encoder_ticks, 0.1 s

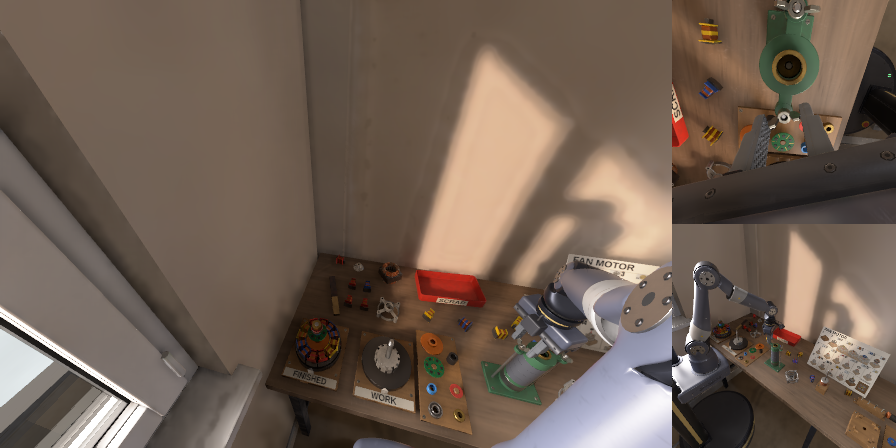R joints 26 24 95 0 60 -144, 421 -179 209, 1 0 -100, -89 -46 0, 33. Torso joints 523. Base. Camera 25 179 764, 77 24 -59, 30 -95 0
2348,2322,3130,2048,2734,412,33,523,0,0,2048

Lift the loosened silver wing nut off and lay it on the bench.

2348,2313,3123,2049,2752,412,0,523,0,0,2048
